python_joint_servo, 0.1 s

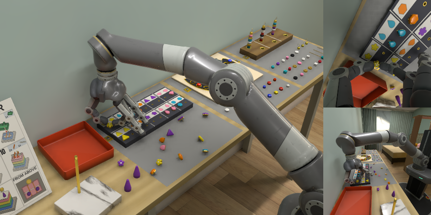R joints 18 51 21 46 -48 109 132, 747 -104 36, -7 6 -100, -98 -18 6, 12, tips 0 -19 158, 30 113 166, 0 16 160, -30 113 166. Torso joints 505. Base. Camera 217 899 939, 27 -76 -59, -93 -37 5
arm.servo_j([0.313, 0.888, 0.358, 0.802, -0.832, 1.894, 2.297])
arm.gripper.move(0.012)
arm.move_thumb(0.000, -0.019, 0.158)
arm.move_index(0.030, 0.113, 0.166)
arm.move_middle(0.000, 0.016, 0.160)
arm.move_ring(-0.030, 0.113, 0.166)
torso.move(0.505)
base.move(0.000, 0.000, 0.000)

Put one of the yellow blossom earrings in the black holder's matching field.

arm.servo_j([0.316, 0.882, 0.361, 0.826, -0.825, 1.864, 2.311])
arm.gripper.move(0.000)
arm.move_thumb(0.000, -0.017, 0.157)
arm.move_index(0.030, 0.114, 0.166)
arm.move_middle(0.000, 0.012, 0.159)
